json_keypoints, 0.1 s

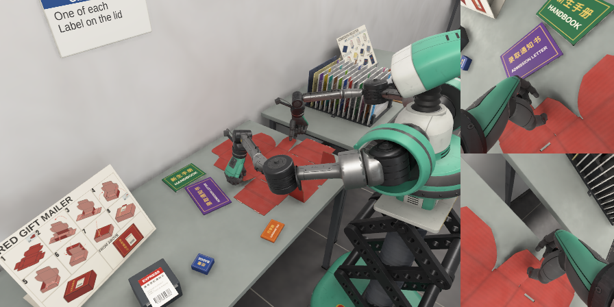R 602 -184 34, -9 42 -90, 16 -89 -43, 26, tips 15 18 124, 15 75 126, 6 43 74, -10 40 66, -21 40 59. L 599 223 33, -7 -41 -91, -15 -90 42, 25, tips 15 -19 124, 15 -75 125, 6 -44 75, -10 -40 67, -21 -39 60. Base. Camera -134 970 930, 58 -56 -59, -72 -69 -6
{"right": {"points": [613.4, -233.8, 142.4, 598.5, -163.2, 43.8, 605.9, -203.9, 24.2], "thumb": [15.3, 18.3, 124.4], "index": [15.2, 74.6, 125.7], "middle": [6.2, 43.5, 74.2], "ring": [-9.9, 40.4, 65.8], "little": [-21.0, 39.5, 59.5]}, "left": {"points": [607.5, 271.8, 142.6, 595.5, 202.3, 42.9, 602.4, 242.9, 24.0], "thumb": [15.4, -18.8, 124.1], "index": [15.4, -74.7, 125.0], "middle": [6.1, -43.5, 74.7], "ring": [-9.8, -40.3, 66.6], "little": [-21.2, -39.3, 59.6]}, "base": [0.0, 0.0, 0.000]}

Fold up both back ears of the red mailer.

{"right": {"points": [612.9, -220.3, 137.0, 598.4, -149.7, 38.3, 605.8, -190.5, 18.7], "thumb": [15.3, 18.2, 124.4], "index": [15.1, 74.1, 125.6], "middle": [6.1, 43.5, 74.3], "ring": [-10.0, 40.5, 65.2], "little": [-21.5, 39.6, 59.1]}, "left": {"points": [607.9, 258.2, 136.2, 596.2, 189.0, 36.3, 603.1, 229.4, 17.7], "thumb": [15.4, -18.7, 124.2], "index": [15.3, -74.3, 125.1], "middle": [6.5, -43.6, 74.6], "ring": [-10.3, -40.3, 66.4], "little": [-20.5, -38.8, 59.6]}}
